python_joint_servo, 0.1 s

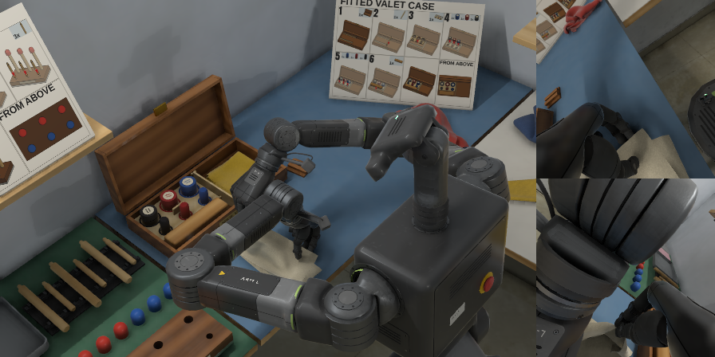R joints 76 24 -66 91 94 -66 -32, 478 38 106, 0 14 -99, 0 99 14, 0, tips 15 41 126, 22 49 125, 8 49 126, -10 43 56, -22 41 51. L joints 89 22 -95 109 79 -62 6, 374 -25 23, -3 24 -97, -14 96 24, 24, tips 15 -27 124, 24 -65 126, 6 -67 125, -10 -41 66, -21 -39 60. Torso joints 230. Base. Camera -484 926 1496, 51 -51 -69, -73 -68 -5
right.servo_j([1.325, 0.417, -1.145, 1.585, 1.641, -1.154, -0.552])
right.gripper.move(0.000)
right.move_thumb(0.015, 0.041, 0.126)
right.move_index(0.022, 0.049, 0.125)
right.move_middle(0.008, 0.049, 0.126)
right.move_ring(-0.010, 0.043, 0.056)
right.move_little(-0.022, 0.041, 0.051)
left.servo_j([1.555, 0.393, -1.660, 1.909, 1.378, -1.083, 0.113])
left.gripper.move(0.024)
left.move_thumb(0.015, -0.027, 0.124)
left.move_index(0.024, -0.065, 0.126)
left.move_middle(0.006, -0.067, 0.125)
left.move_ring(-0.010, -0.041, 0.066)
left.move_little(-0.021, -0.039, 0.060)
torso.move(0.230)
base.move(0.000, 0.000, 0.000)

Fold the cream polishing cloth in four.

right.move_thumb(0.017, 0.068, 0.115)
right.move_index(0.020, 0.037, 0.120)
right.move_middle(0.005, 0.037, 0.120)
right.move_little(-0.021, 0.041, 0.052)
left.gripper.move(0.017)
left.move_thumb(0.015, -0.031, 0.124)
left.move_index(0.024, -0.060, 0.125)
left.move_middle(0.006, -0.063, 0.125)
left.move_ring(-0.010, -0.041, 0.065)
left.move_little(-0.021, -0.040, 0.059)
